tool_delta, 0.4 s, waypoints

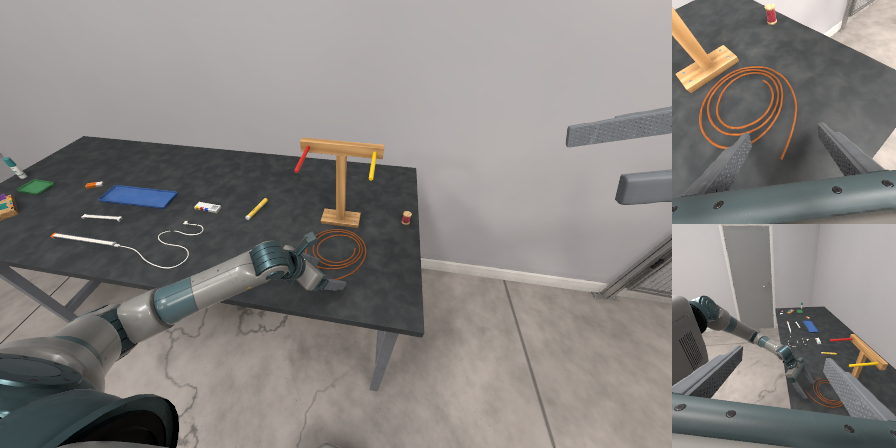R 266 144 241, -90 34 27, 33 14 93, 128. L -25 671 476, 46 78 43, 68 0 -73, 105. Camera 1565, 0 70 71, 100 0 0

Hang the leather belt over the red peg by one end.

R500500500500500500500 L496503510500500499439
